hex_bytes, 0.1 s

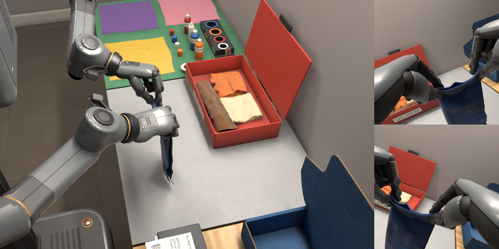R -47 719 681, 23 87 43, 91 -35 23, 0, tips 15 37 125, 24 51 125, 6 44 68, -13 42 60. L -76 721 780, 40 87 -29, -91 34 -22, 0, tips 14 -40 124, 24 -52 125, 6 -45 64, -14 -43 56. Base. Camera 971, 0 72 69, 100 -1 0

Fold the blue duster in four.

7AC8207C8800800800FFF80080080080080080080080080080080080086E7E0811800800800FE7800800800800800800800800800800800800800800800
